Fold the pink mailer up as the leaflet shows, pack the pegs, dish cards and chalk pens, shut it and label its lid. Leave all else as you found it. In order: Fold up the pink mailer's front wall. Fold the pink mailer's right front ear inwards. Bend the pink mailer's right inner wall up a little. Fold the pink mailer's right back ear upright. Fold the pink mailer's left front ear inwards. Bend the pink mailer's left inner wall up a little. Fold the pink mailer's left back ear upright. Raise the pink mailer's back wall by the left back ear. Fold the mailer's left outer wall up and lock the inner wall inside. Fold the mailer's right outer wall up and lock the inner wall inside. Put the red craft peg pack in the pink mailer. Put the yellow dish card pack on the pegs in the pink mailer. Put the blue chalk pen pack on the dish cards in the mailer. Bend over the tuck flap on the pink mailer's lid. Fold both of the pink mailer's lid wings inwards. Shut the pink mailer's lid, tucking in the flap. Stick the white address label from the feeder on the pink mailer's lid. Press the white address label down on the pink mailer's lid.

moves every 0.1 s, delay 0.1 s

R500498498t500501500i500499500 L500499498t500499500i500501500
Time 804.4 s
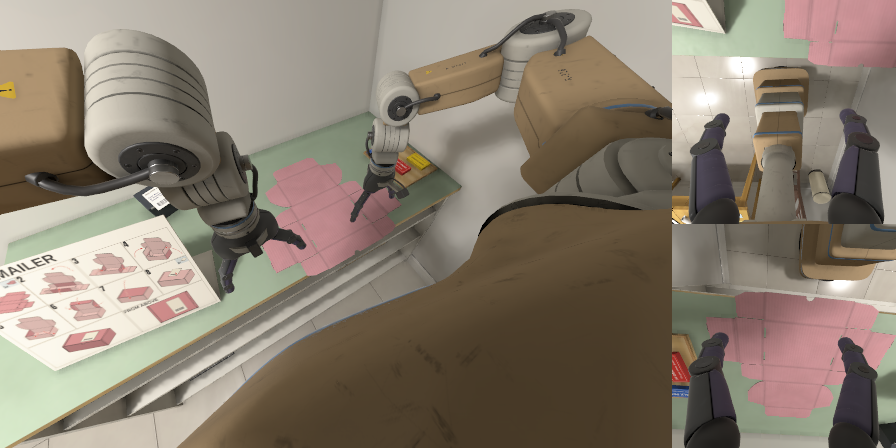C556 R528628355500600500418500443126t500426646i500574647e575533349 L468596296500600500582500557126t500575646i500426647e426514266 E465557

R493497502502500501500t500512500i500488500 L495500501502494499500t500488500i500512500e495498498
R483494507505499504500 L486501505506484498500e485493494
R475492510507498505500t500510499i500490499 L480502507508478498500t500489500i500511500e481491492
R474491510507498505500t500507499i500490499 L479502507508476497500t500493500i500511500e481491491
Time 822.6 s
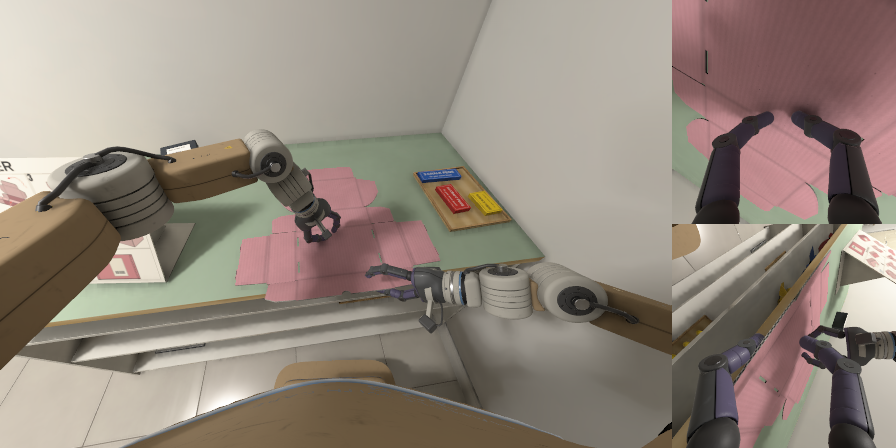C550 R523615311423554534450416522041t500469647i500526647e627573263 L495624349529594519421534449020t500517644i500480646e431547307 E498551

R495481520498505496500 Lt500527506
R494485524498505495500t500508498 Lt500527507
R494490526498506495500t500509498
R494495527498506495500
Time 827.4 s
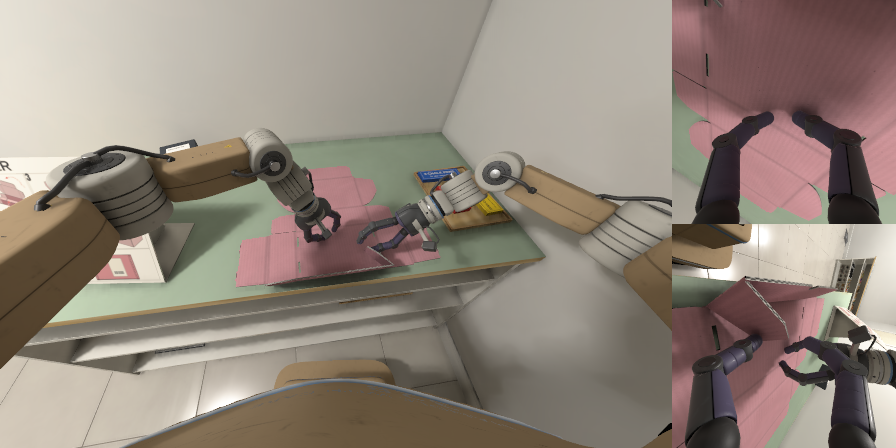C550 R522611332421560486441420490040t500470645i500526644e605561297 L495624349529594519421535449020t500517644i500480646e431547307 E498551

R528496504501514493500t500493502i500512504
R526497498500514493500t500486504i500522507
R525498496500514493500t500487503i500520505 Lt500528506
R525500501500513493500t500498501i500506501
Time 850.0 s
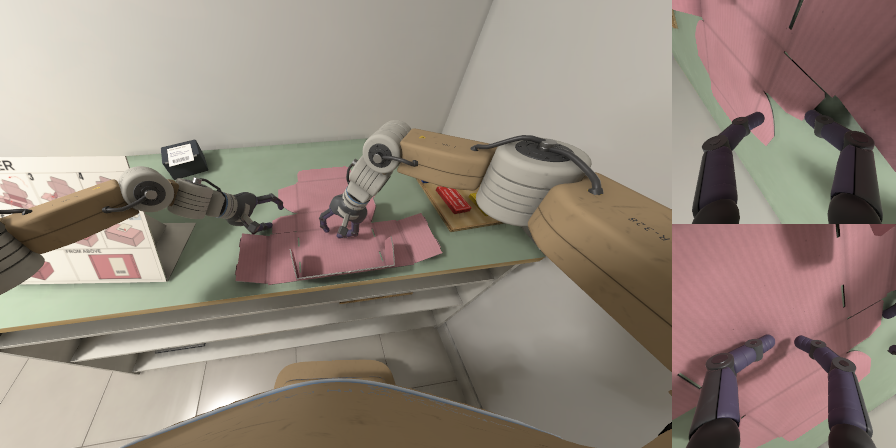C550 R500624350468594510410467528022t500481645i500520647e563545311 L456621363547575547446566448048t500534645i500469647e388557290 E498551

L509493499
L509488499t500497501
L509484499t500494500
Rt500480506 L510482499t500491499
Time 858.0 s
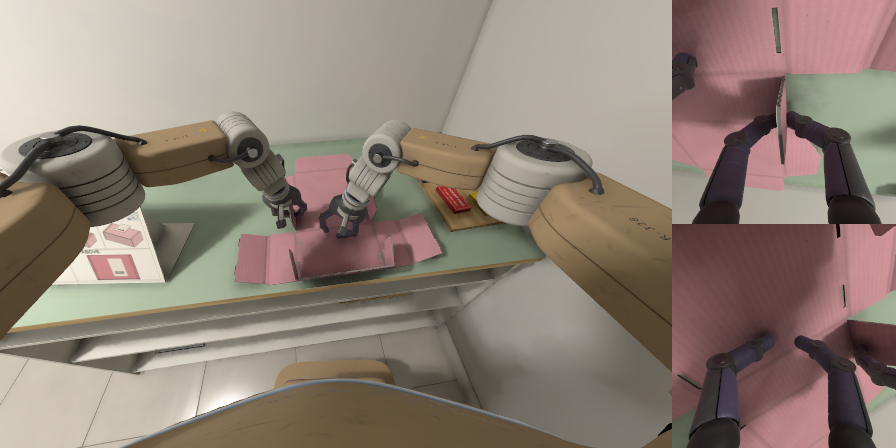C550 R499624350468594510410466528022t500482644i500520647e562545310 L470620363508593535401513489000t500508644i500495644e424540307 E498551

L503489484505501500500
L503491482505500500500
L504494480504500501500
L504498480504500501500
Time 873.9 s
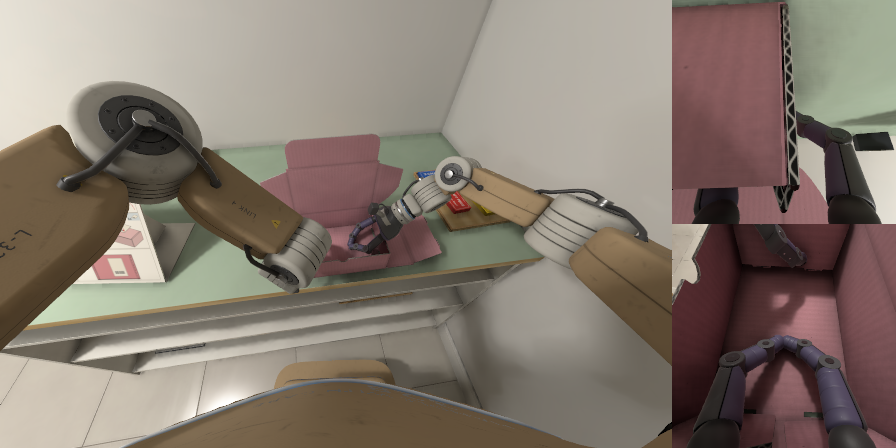C550 R512625341427568488484500599000t500493644i500504645e589563303 L474621339490572569401499485019t500511645i500475646e452529304 E498551

hold
hold
Rt500519490i500471482
Rt500520489i500470480
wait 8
L500500499501500499500
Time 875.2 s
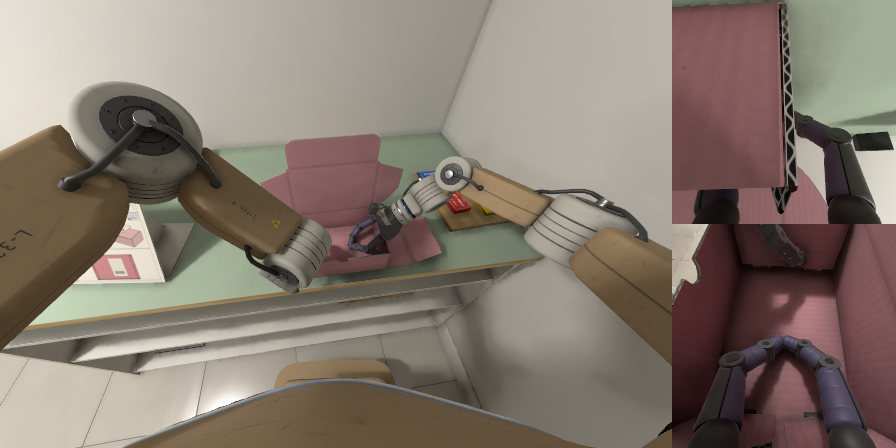C550 R512625341428568488484500599000t500493644i500504645e589563303 L474621339489572569401499486018t500510645i500476646e452529304 E498551

L500502499
L501503499501500500500
L501504499501500500500
L501506499501500499500
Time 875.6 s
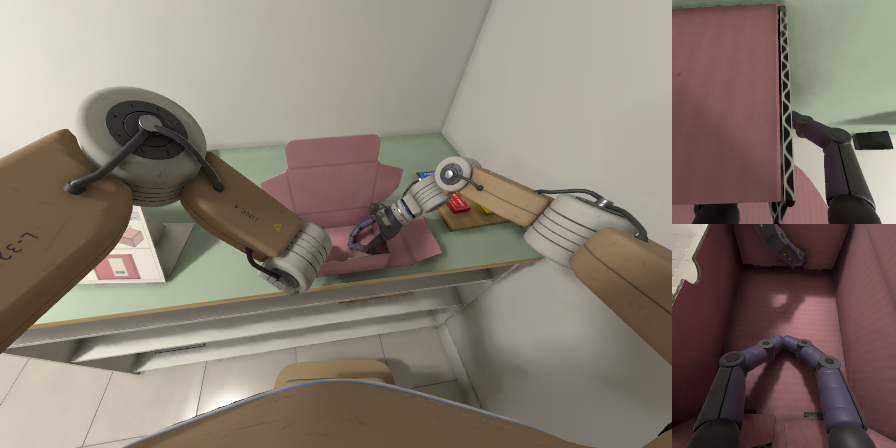C550 R512625341428568488484500599000t500494644i500504645e588563304 L474622339490570570401500486016t500509645i500477646e453530304 E498551

L501507499501500499500
L501508499501500500500
L501508499501500500500t500486494i500519493
L502508499
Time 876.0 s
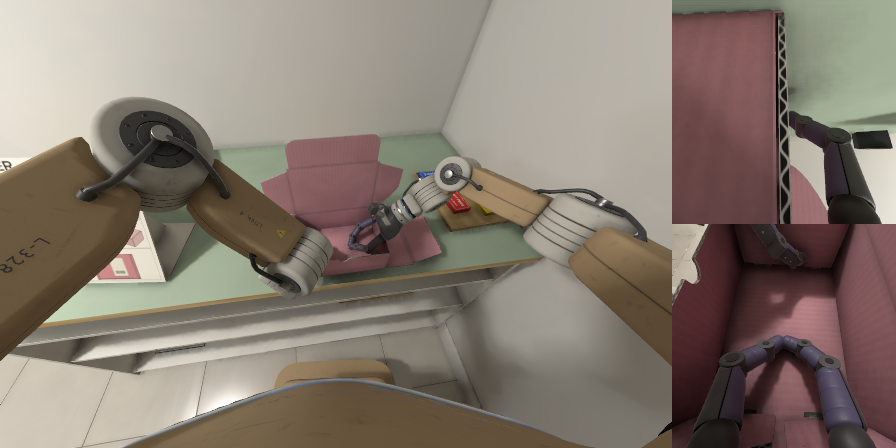C550 R512625341428568488484500599000t500494644i500504645e588563304 L474623340489569572401500485011t500509644i500481644e454532304 E498551

L502509498501500499500e500513500
L502511498e499517500
L502512499502500500500e501518500
Lt500486493
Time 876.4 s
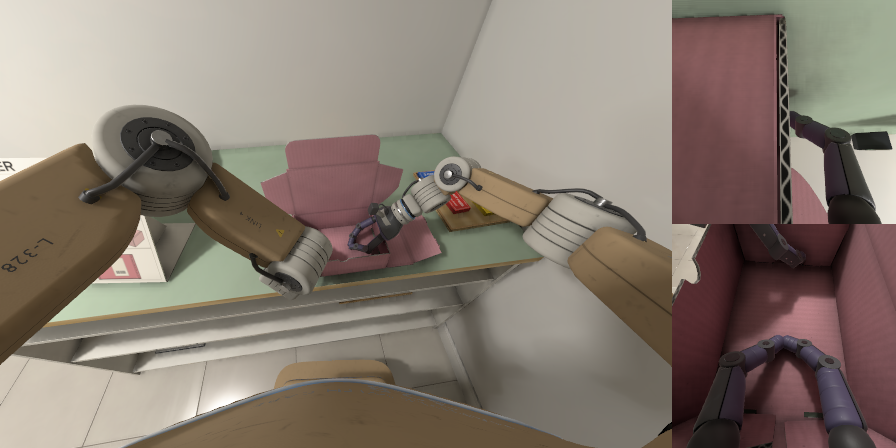C550 R512626341428568489484500599000t500494644i500504645e588563304 L474624340489569571401500485004t500509644i500487643e452535305 E498551

Rt500520489
hold
hold
L501511499
L501513499
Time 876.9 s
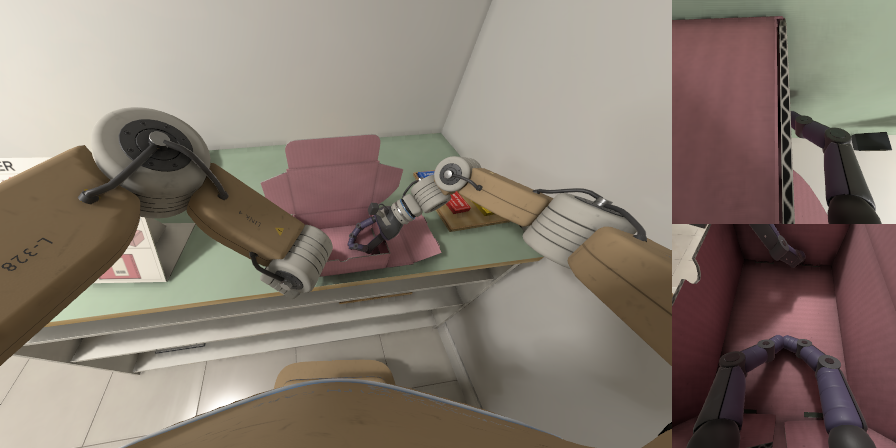C550 R512625341428568488484500599000t500494644i500504645e588563304 L474624340489570571401500485004t500509644i500488643e452535305 E498551

hold
hold
hold
hold
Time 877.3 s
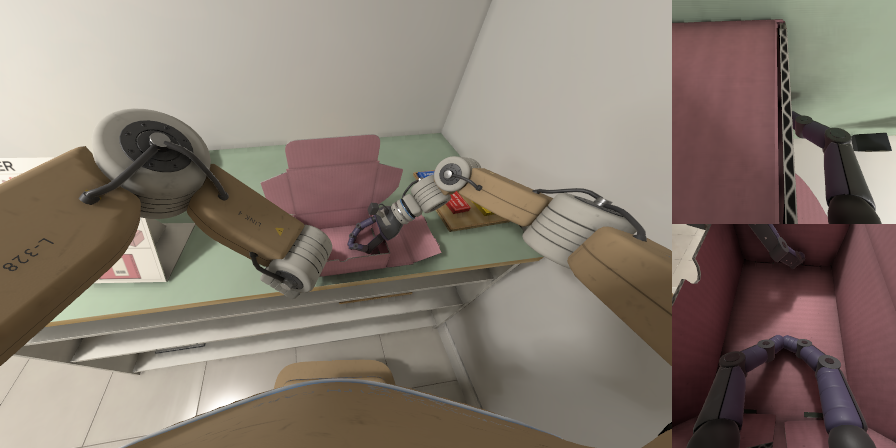C550 R512625341428568488484500599000t500494644i500504645e588563304 L473625340489570571401500485004t500508644i500488643e451535305 E498551

L502512499
L502513499
hold
hold
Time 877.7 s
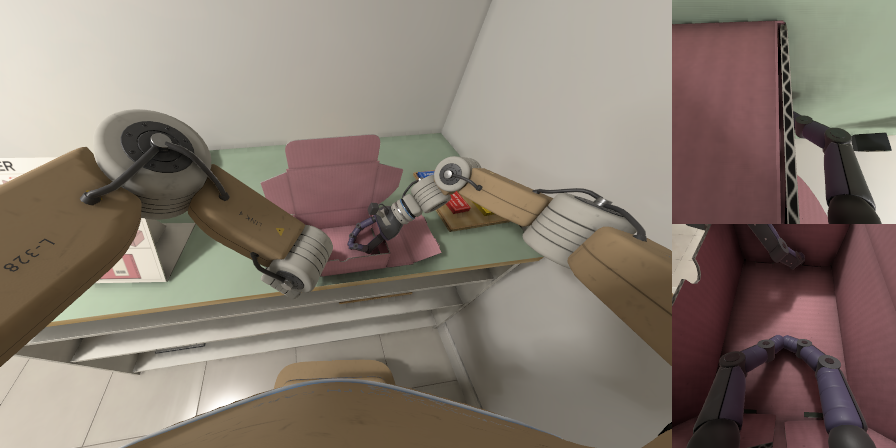C550 R512626341428568489484500599000t500494644i500504645e588563304 L474625340489570570401500485004t500509644i500488642e451535305 E498551

hold
L501500498503501499500t500481490i500516492
L501490498502501499500t500485493i500513494
L502489498t500495498i500505498
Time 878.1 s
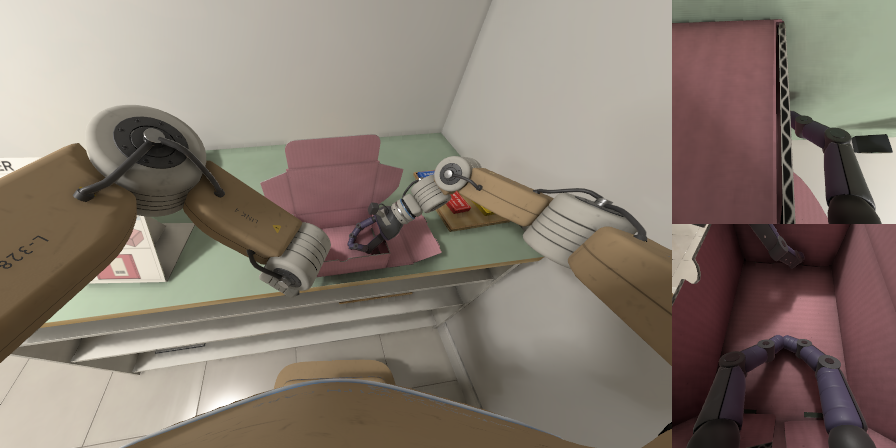C550 R512625341428568488484500599000t500493644i500503645e589563303 L473623339490571569401500485004t500508644i500488643e450534305 E498551

Lt500502500i500499500
L502495498t500503500i500497500
Lt500504499i500495500
Lt500511500i500491502
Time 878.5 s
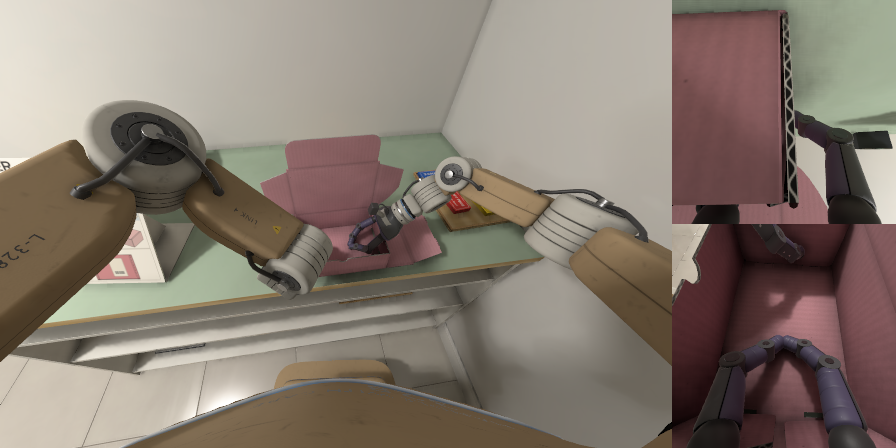C550 R512625341427568488484500599000t500494644i500504645e588563303 L474621339490569571401501486011t500513645i500485643e451533305 E498551

Lt500513500i500494503
Lt500508501i500495503
hold
hold
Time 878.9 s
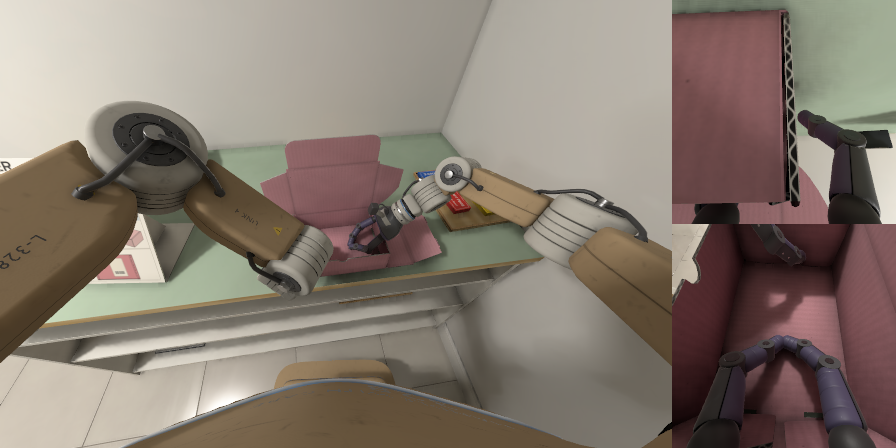C550 R512625341427568488484500599000t500494644i500504645e588563303 L474622339490569572401501486029t500524646i500478646e452533305 E498551

Lt500499500i500499500
hold
L498500499
hold
L498500499
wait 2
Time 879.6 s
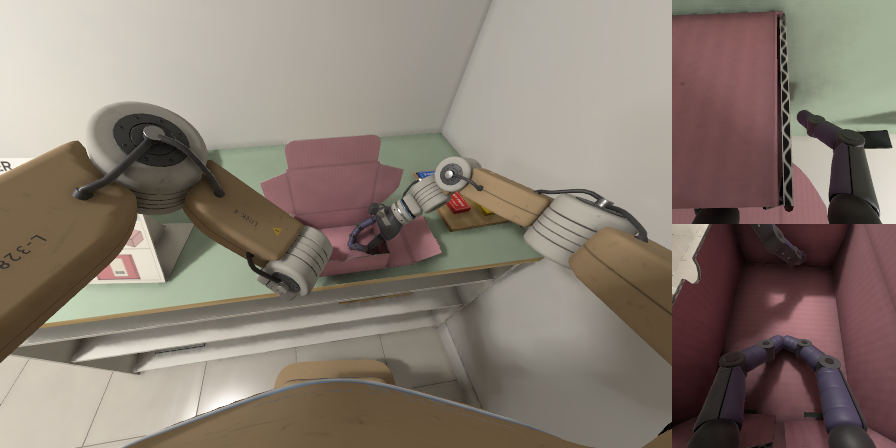C550 R512625341427568488484500599000t500494644i500504645e588563303 L473622339490569572401501486029t500523646i500477646e451534305 E498551

R500505497 L500488498495500500500e496480500
R501500497t500513493i500479487 L501476497491500499500e489464500
R501493497t500500499i500497497 L501471496489500498500e480462500
R501486497t500491502i500511501 L500470495488500498500e475466499
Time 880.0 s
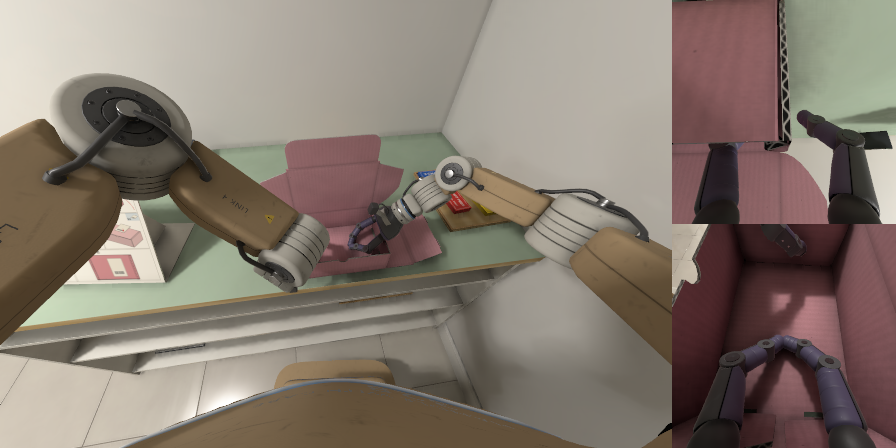C550 R512625340428569488484500599000t500493644i500504645e590562302 L474616337491575565401501485029t500523646i500477646e447522304 E498551

R501478498t500491501i500512501 L500469495487501497500
R502474498 L500468496486502495500
R503469499 L499467497486502494500
R505466499e508481504 L498469498487502494500
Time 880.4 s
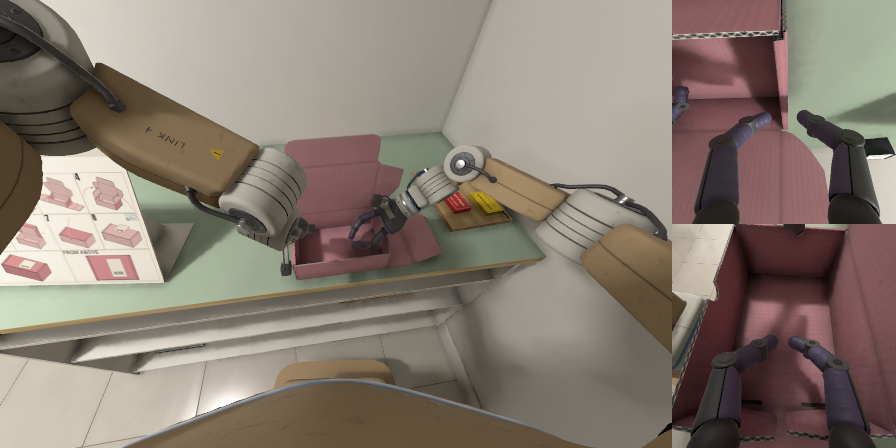C550 R513615340428568489484500599014t500484646i500515646e593559303 L474603336496587550401503487029t500523646i500477646e433509302 E498551

R505465499 L499480498492502496500
R508466497t500503500i500497500 L501492499496501498500t500497500i500503500
R517469490501501500500t500505498i500492497e521487495 L510495500497498497500t500495498i500507498
R527472483502503500500t500502500i500498500e536488486 L520493500495496495500t500498500i500502500
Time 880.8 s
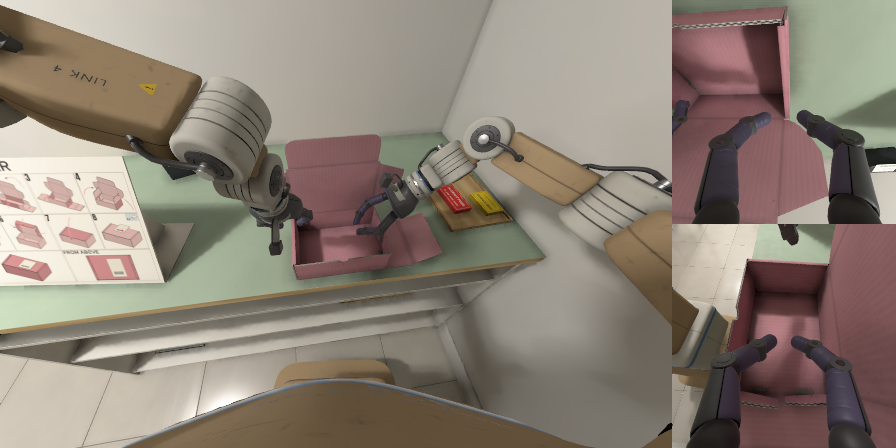C551 R517601339428568489485500599013t500485645i500515646e601552302 L475596335502592540401507488027t500522646i500479646e428506301 E498551

R532476479502504500500t500505498i500491496e540488481 L525493501494495493500t500494498i500509497
R533478479501504500500t500499502i500502502 L524495501495495492500t500502501i500498501
R534479481501504499500t500504499i500493498 L524496502495495492500t500495499i500508498
R532482484502504499500t500497501i500504502 L521497502495495493500t500503501i500496502
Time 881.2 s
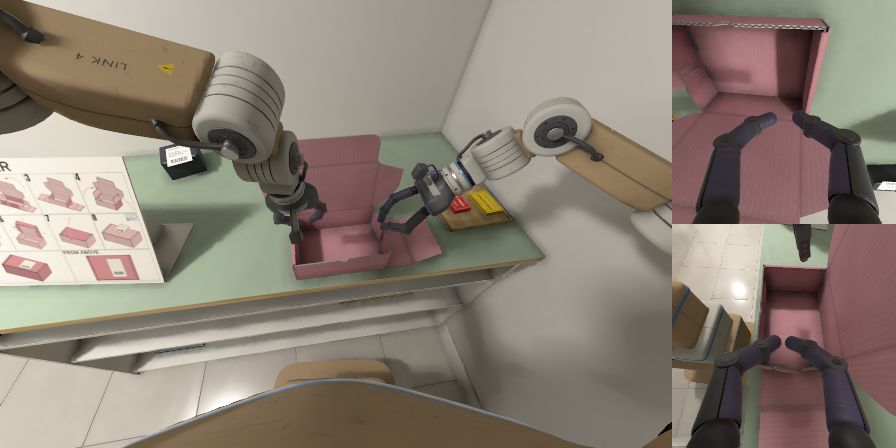C550 R531591331428569496492496600005t500488645i500510645e618547291 L486594336508594533403516479019t500519645i500483645e432508302 E498551

R520489490t500498501 L512498501497497495500t500502501
Ri500505502
L499499499i500497501
R498499499
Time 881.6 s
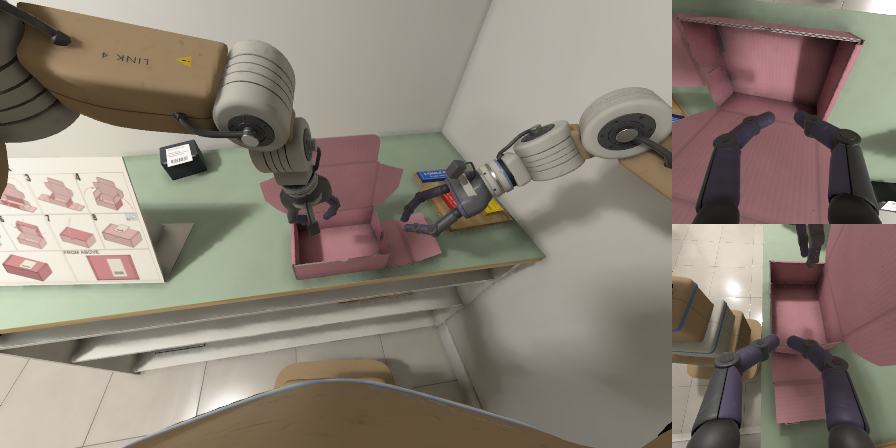C550 R538587328428570500495495600009t500486646i500512646e622546287 L490593337512595529405520475023t500520646i500481646e433509303 E498551

B500500501
B501503511
B503507526
B504509536
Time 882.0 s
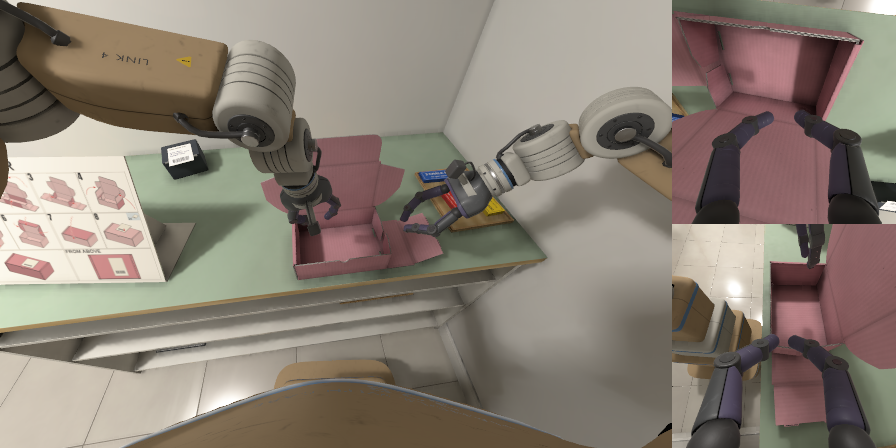C550 R538587329428569499494495600010t500486646i500512647e620546290 L490593337512595530405520475024t500520646i500480647e430509302 E498551

B504509535
B503506522
hold
hold
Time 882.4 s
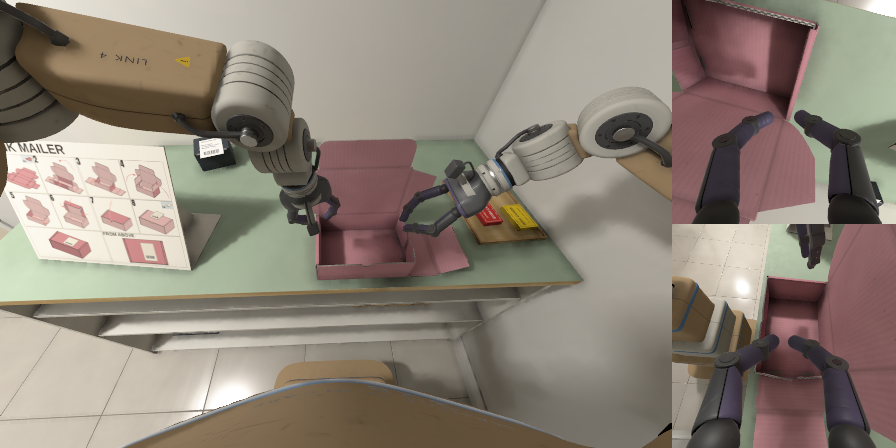C551 R539587328428570499494495600010t500486646i500512647e623546287 L491594336513595529405521475024t500520646i500480647e434509302 E498551

hold
hold
hold
hold
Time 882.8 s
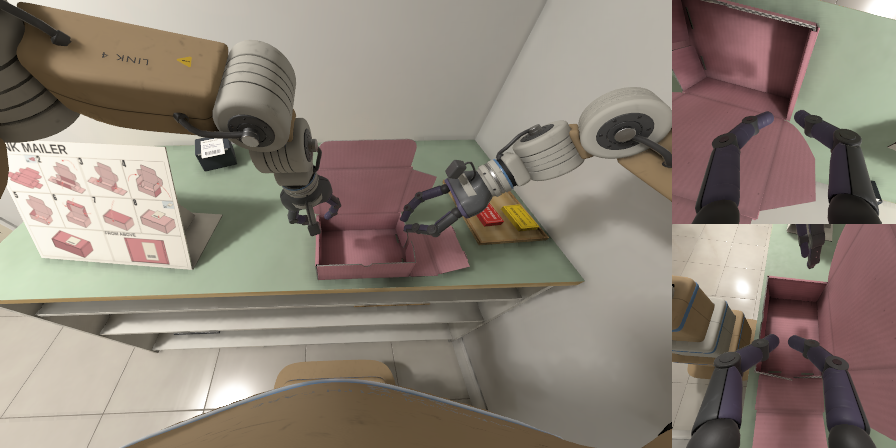C550 R538587328428570499494495600010t500486646i500512647e622546287 L491593337512595530405520475024t500520646i500480647e433509303 E498551

hold
R502499499 L501499499
R517503501502502498500 L508498500498498497500
R533507503505503496500 L517498500497496493500
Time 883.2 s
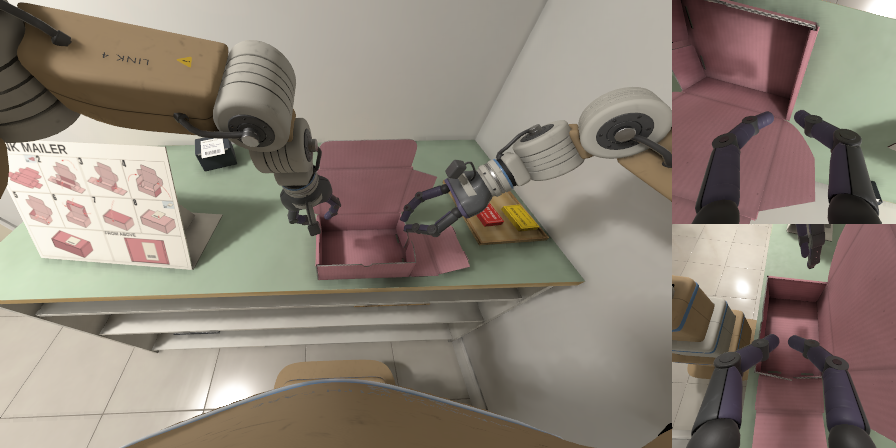C550 R540587329428570500494495600010t500486646i500512647e624546286 L492593337513595529405521475024t500520646i500480647e434510303 E498551

R541509505506504495500 L522498500496496492500
R541510507506505495500 L522499501495495492500
R537511512505506497500 L520503502494495492500
R532514517504506499500 L519506503494496492500
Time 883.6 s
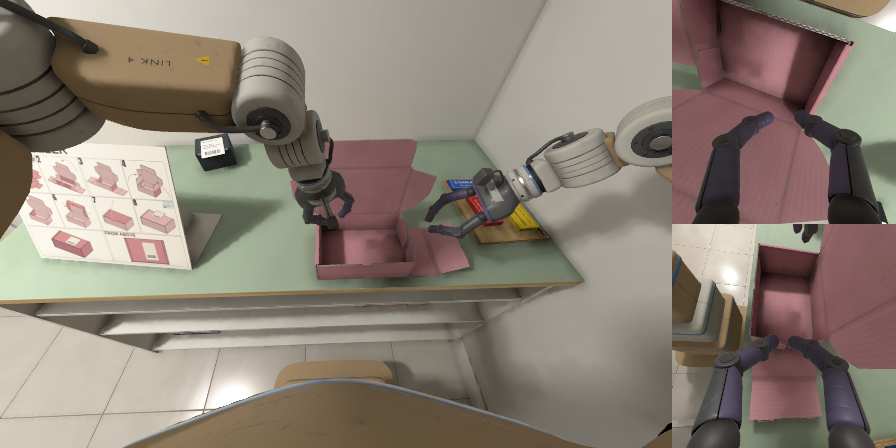C550 R557592332433574511501486599010t500486646i500512647e630545277 L501594337522595523410529466024t500520646i500480647e437514304 E498551

R521517525502508502500 L518509505494496492500
R511519528500509504500 L516512506494496493500
R519519518503509500500 L510519504496497496500
R532518505506509496500 L505526501
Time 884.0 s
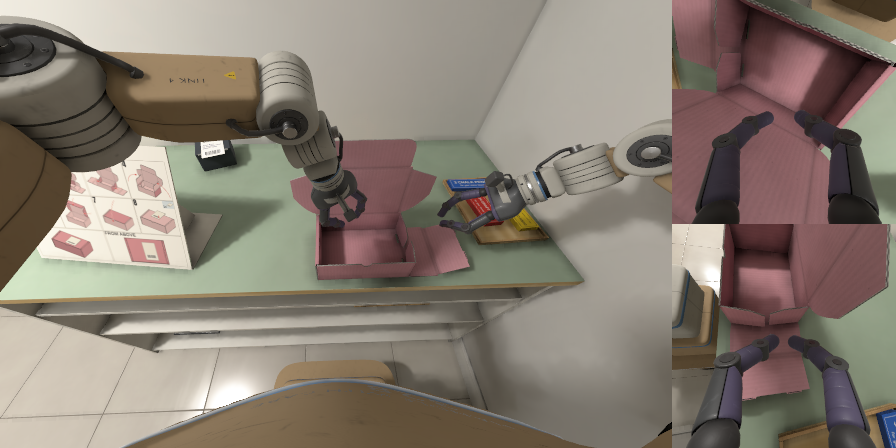C550 R566599342432571518511485598010t500486646i500513647e630548277 L509598340529594516415534459024t500520646i500480647e440519305 E498551

R538516497508509495500 L503528499
R537517495509509496500 L502529500
R532519495512511500500 L501530501e509518500
R525520494515512505500 L501528501
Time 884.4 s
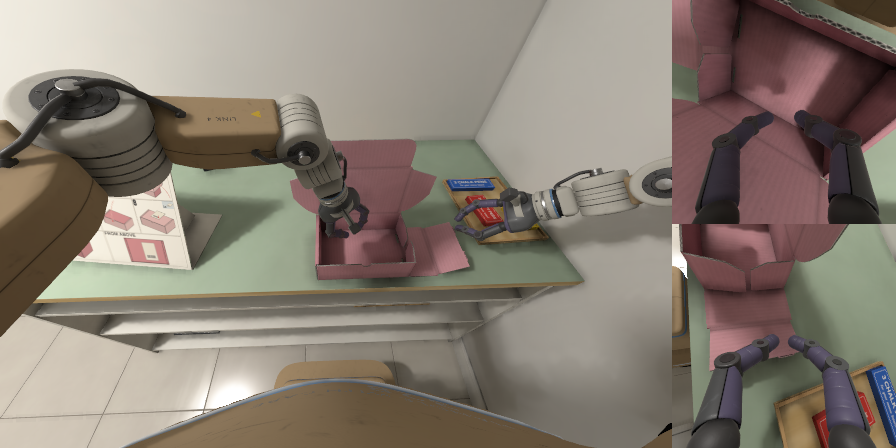C550 R581608343440572535523474594010t500486646i500513647e636548266 L511610340530594515416534457024t500520646i500480647e443528306 E498551

R521522492517514509500 L501524500
R517521492518514512500 L500521500
R510511494513509508500 L500514499
L499509499
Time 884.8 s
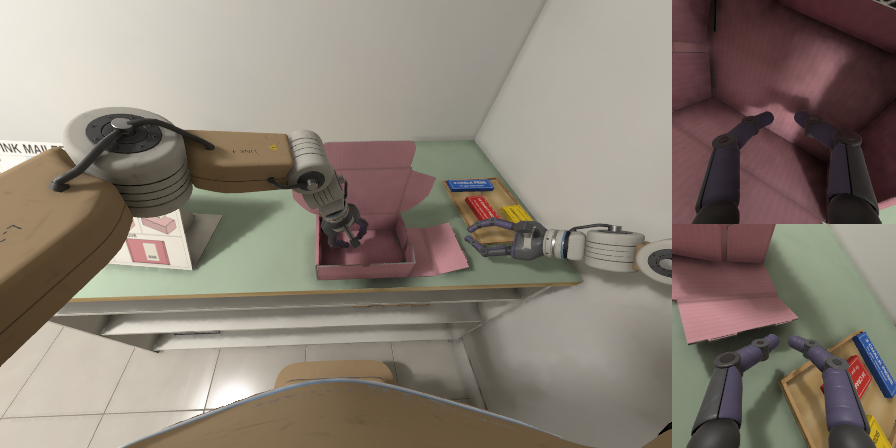C550 R591618342442554561544458579010t500486646i500513647e640548251 L512623341530594516416534457024t500520646i500480647e446536306 E498551

L499508499
L500510499
L500509499t500506503
R499499499 Lt500510505
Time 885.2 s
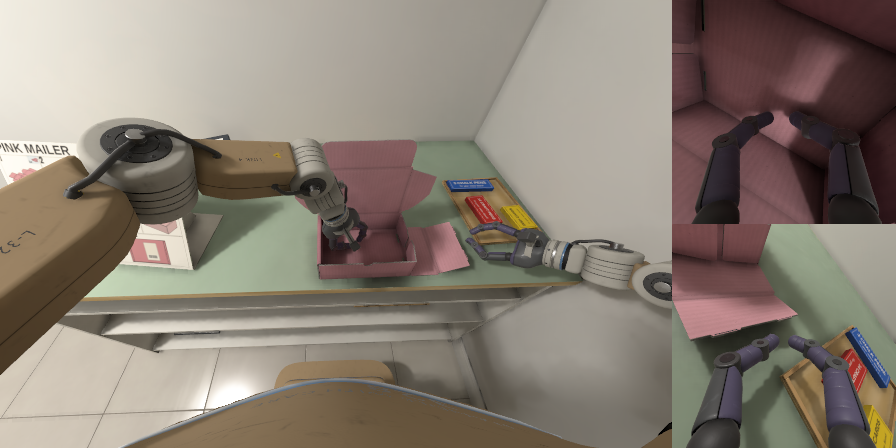C550 R593619342443550565547455576010t500486646i500513647e640549251 L512625342530594516416534457016t500513642i500480647e447538306 E498551

Lt500514506
Lt500516507
Lt500518507
Lt500520508
R499498500 Lt500522508
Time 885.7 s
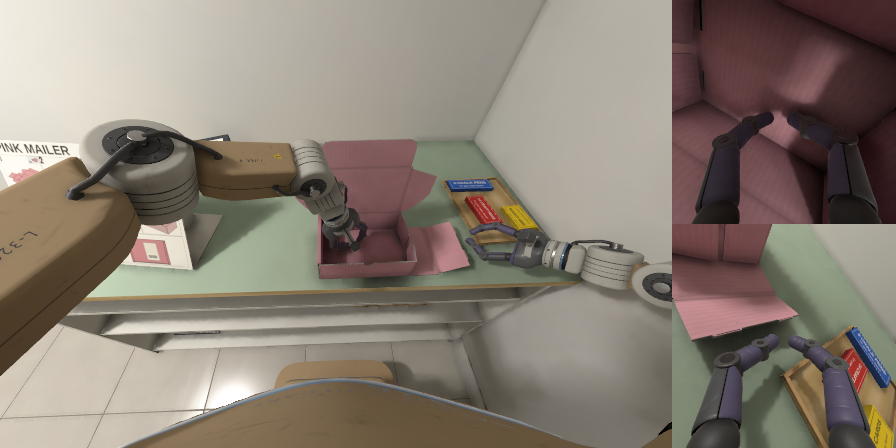C550 R592619342443550565547455576010t500486646i500513647e640549251 L512626342530594516416534457015t500512642i500480647e447538306 E498551

R498498500 Lt500523507
Lt500524507
Lt500526507
Lt500527507
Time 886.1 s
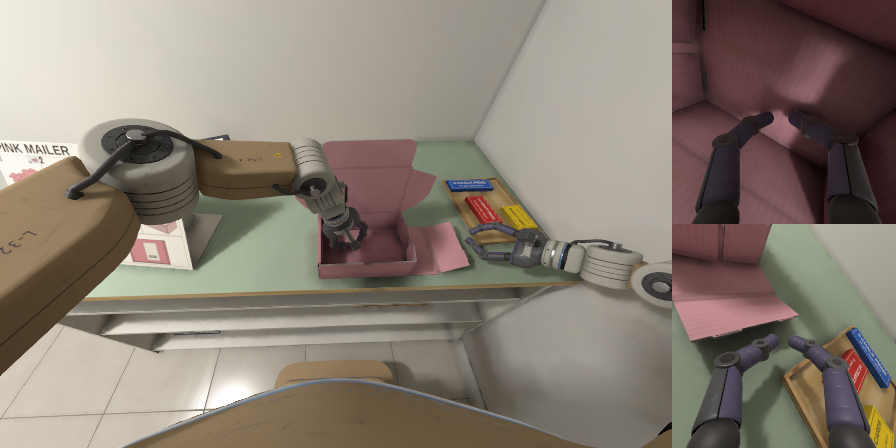C550 R592619342443550565547455576010t500486646i500513647e640549251 L512625342530594516416534457017t500514644i500480647e447538306 E498551

Lt500528506
R496504502500500503500 Lt500529506
R491514506499499507500 Lt500529506
R484517508498497509500 Lt500529506
R475512507496494511500e490521517 Lt500529506
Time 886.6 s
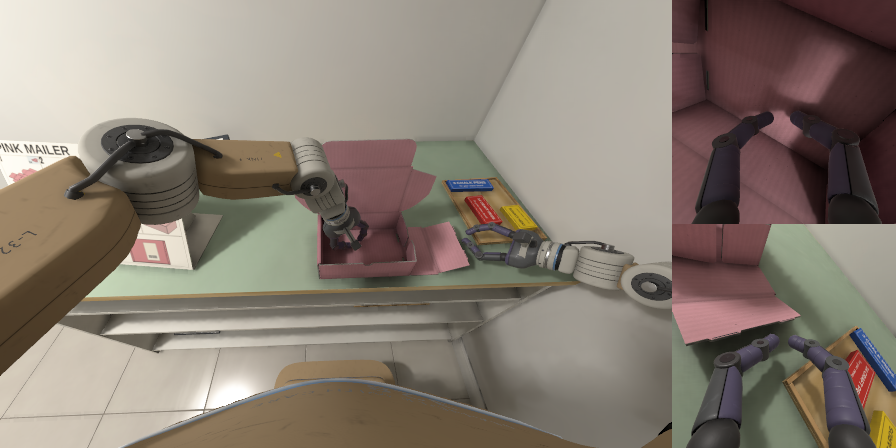C550 R589623344438546564549459577010t500486646i500513647e637556254 L512625342531594516416535458019t500516644i500480647e447538306 E498551

R468505505495493513500 Lt500529506
R463501504495493513500 Lt500530506
R462500502496493513500
R466499501496494512500
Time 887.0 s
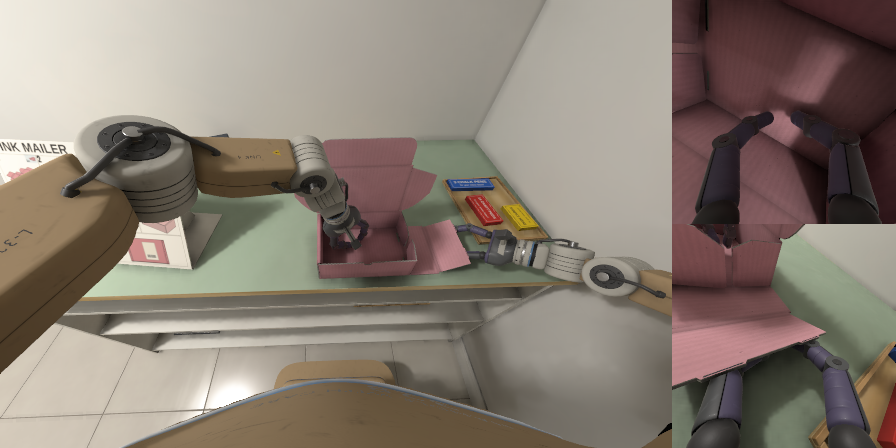C550 R575625346424537554547474584010t500486646i500513647e632564262 L512624342531594516416535458019t500516644i500480647e446537306 E498551

R471494500496493511500 Lt500531505
R476488500497493510500
R480483500497491509500
R482481500497489508500
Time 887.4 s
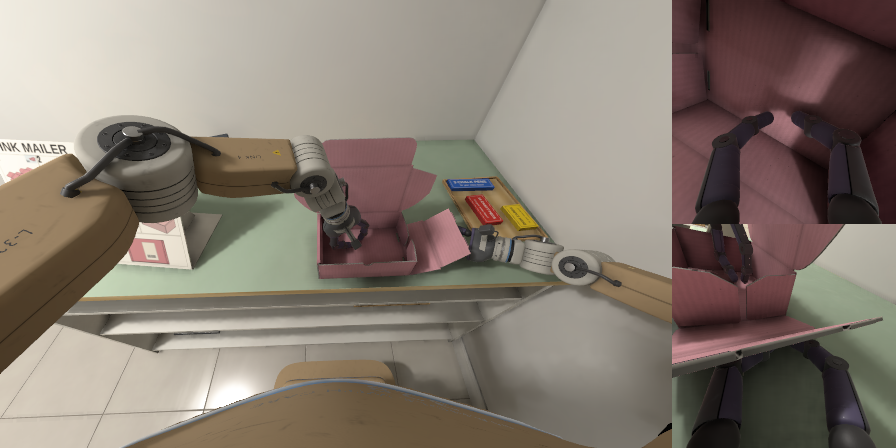C550 R563622346414526543541486590008t500488646i500513647e628568267 L513624342531594516416535458020t500517644i500480647e446537306 E498551

R480481501497487507500t500498501
R478484501496485506500t500497501
R479487501500484504500t500489501i500507500
R483489502509485501500t500487501
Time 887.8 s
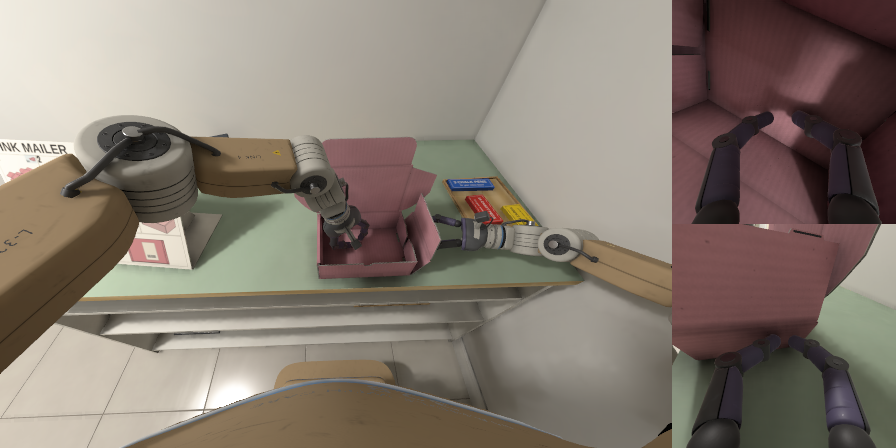C550 R555615346405518523523494597009t500487646i500513647e621567278 L513624342531594516416535458020t500517644i500480647e446537306 E498551

R488492502518486498500t500488500 Lt500531506
R493494501526488495500t500492500i500503500
R496494500531489495500
R496495499532490495500t500497501
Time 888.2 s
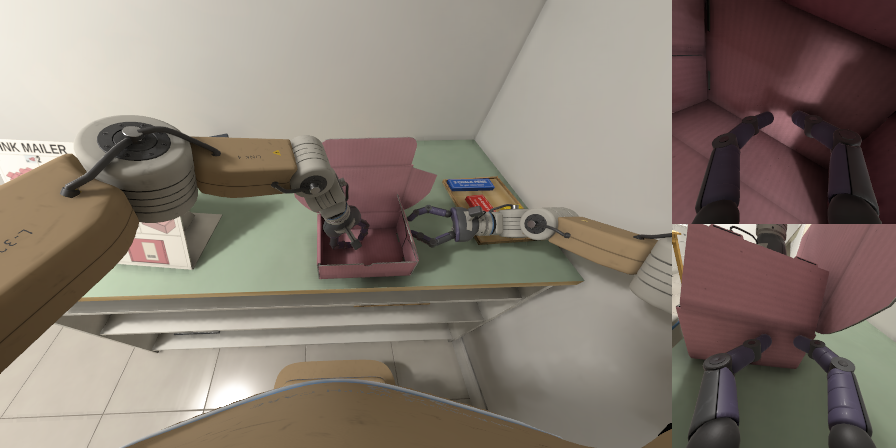C550 R551612347402517509503464593027t500476645i500519647e616563286 L513624342531594516416535458021t500517644i500480647e447537305 E498551

R496496498533490495500t500494501i500504500
R497495497532490495500i500505500
R496494497532489494500t500501500
R496494496532489494500t500504500i500505501
